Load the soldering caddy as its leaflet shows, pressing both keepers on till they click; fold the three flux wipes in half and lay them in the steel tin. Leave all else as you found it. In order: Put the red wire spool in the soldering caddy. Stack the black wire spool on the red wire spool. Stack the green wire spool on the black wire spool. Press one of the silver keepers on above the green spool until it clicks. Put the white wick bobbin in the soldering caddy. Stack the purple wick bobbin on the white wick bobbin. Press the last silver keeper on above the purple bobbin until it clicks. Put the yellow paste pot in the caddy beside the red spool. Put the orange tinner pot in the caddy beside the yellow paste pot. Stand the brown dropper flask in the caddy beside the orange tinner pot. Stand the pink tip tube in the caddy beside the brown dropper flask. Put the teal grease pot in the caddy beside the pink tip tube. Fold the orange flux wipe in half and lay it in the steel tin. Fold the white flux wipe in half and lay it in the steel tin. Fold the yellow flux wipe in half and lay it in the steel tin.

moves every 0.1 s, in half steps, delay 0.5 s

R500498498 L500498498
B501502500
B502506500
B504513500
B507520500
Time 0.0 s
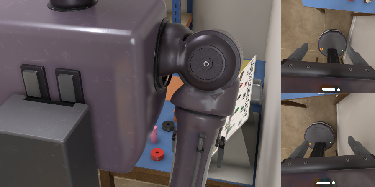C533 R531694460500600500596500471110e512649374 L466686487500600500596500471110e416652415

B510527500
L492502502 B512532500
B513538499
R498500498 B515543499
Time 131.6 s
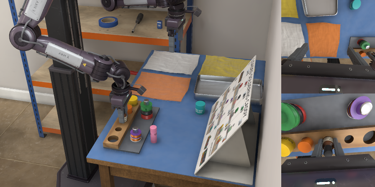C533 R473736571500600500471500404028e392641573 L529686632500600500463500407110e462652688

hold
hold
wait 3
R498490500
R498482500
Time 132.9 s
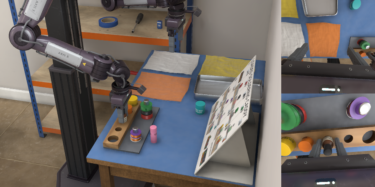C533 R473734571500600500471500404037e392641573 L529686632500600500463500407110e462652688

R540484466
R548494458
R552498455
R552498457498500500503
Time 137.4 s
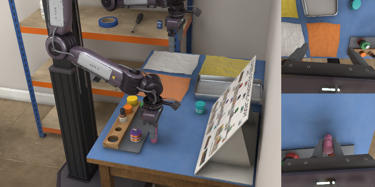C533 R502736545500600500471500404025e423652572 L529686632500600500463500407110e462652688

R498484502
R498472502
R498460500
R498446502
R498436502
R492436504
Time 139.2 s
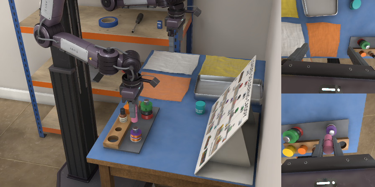C533 R483716552500600500471500404024e407648593 L529686632500600500463500407110e462652688

R496542500
R498528502
R498516502
R498506502
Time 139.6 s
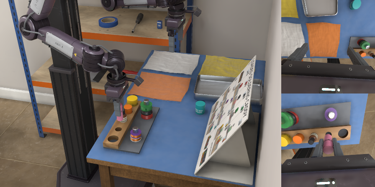C533 R470718556500600500471500404024e394641594 L529686632500600500463500407110e462652688

hold
hold
hold
R498500502
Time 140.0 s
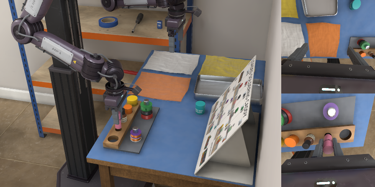C533 R469727557500600500471500404024e391641585 L529686631500600500463500407110e462652687

hold
R498504502
R498506502
R498506502
R500506502
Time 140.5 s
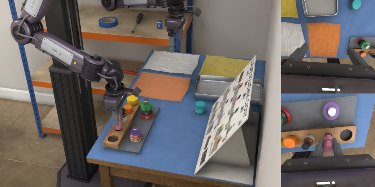C533 R469728557500600500471500404024e391641584 L529686632500600500463500407110e462652688

R500510502
R498512500
R498514500
R500514502
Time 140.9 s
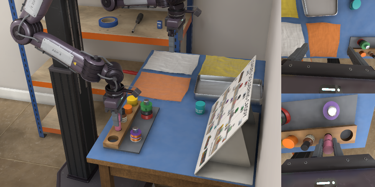C533 R468729557500600500471500404024e391641583 L529686632500600500463500407110e462652688

R500510502
R498506502
hold
hold
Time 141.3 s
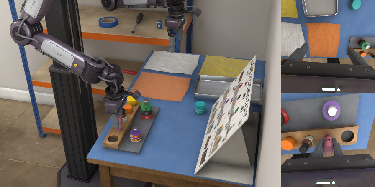C533 R468732557500600500471500404024e391641582 L529686632500600500463500407110e462652688

R498500502500500500509
hold
hold
hold
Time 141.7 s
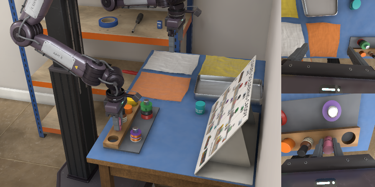C533 R468734557500600500471500404024e392641580 L529686632500600500463500407110e462652688

hold
hold
R498490502
R498480502
R500464502
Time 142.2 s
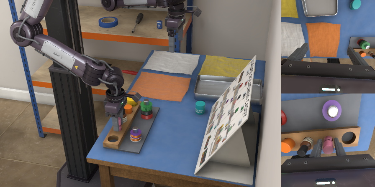C533 R468734557500600500471500404033e392641580 L529686632500600500463500407110e462652688

R502450502
R506442502
R514446505
R534462508
R555482511
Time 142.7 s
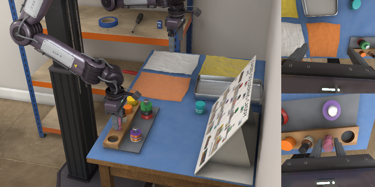C533 R468731557500600500471500404033e391641581 L529686631500600500463500407110e462652688

R567494513
R571498515
R571498515
R571498515
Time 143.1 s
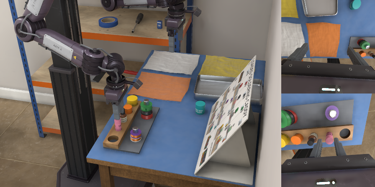C533 R471720557500600500471500404033e393641590 L529686632500600500463500407110e462652688

R571498515
R571498517
R569498523
R567498527500500500505
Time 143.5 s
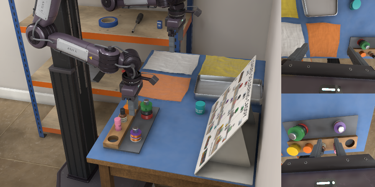C533 R486718560500600500471500404033e403647588 L529686631500600500463500407110e462652687

R564498533
R562498537500500498508
R562498539
R562498539500498500511
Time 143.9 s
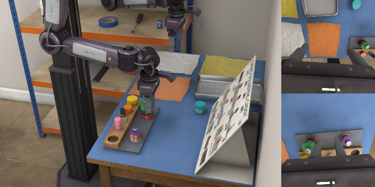C533 R502718563500600500471500404033e415651583 L529686632500600500463500407110e462652688

R562498539
R562498539500500498503
R562498539
R562498537500500500504
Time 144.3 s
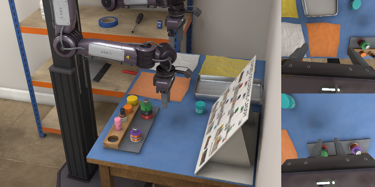C533 R517718570500600500471500404040e427653579 L529686632500600500463500407110e462652688

R562498537
R560498537500500498503
R558502537
R550510532
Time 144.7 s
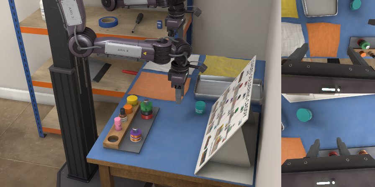C533 R531718579500600500471500404047e440652578 L529686632500600500463500407110e462652688

R533522522
R517532511
R504530504
R498520500
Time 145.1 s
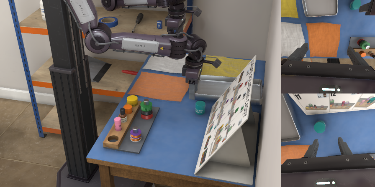C533 R545718587500600499471499404054e455649578 L529686632500600500463500407110e462652688

hold
R498500500
hold
hold
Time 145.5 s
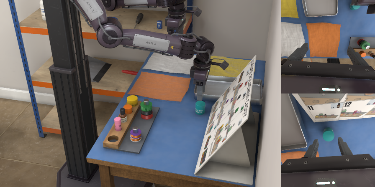C533 R552724591500600499471499404054e465645580 L529686632500600500463500407110e462652688

hold
hold
R498498498
hold
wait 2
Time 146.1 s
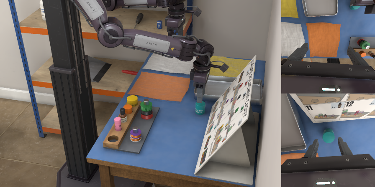C533 R552726591500600500471500404054e466644579 L529686632500600500463500407110e462652688

R496502498
R496506498
R498516500
R498522500500500500497
R498528500500500500497
R498534500
R498532500
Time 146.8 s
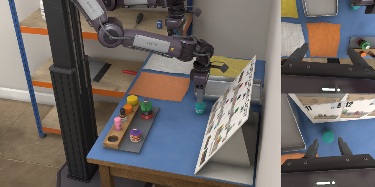C533 R552727590500600500471500404054e466644579 L529686632500600500463500407110e462652688

R496526500
R496516498
R498508498
R498502500
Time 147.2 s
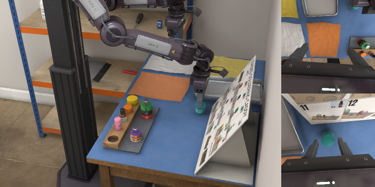C533 R552733590500600500471500404054e468643579 L529686632500600500463500407110e462652688

hold
hold
R496498500500500500497
hold
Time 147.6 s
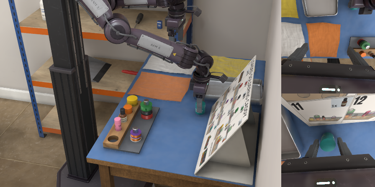C533 R552738590500600499471500404051e472641580 L529686632500600500463500407110e462652688

R498498500500500500497
R498498500
R498498500500500500497
hold
R498496500502500500497
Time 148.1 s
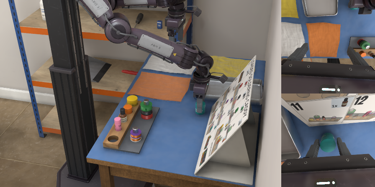C533 R552738590500600500471500404048e472641580 L529686632500600500463500407110e462652688

hold
R498498500500500500497
hold
hold
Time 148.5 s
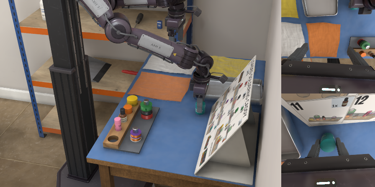C533 R552738590500600500471500404042e472641580 L529686632500600500463500407110e462652688

hold
R496492498
R496484500
R494472500
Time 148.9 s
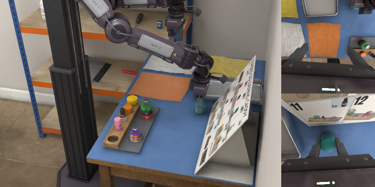C533 R552738590500600500471500404039e472641580 L529686632500600500463500407110e462652688

R492460500
R488450495
R481448489
R467462478
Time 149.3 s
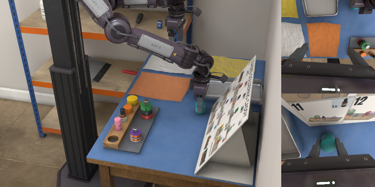C533 R552737590500600500471500404039e472641580 L529686632500600500463500407110e462652688

R454478462
R448488454
R448492450
R446494451
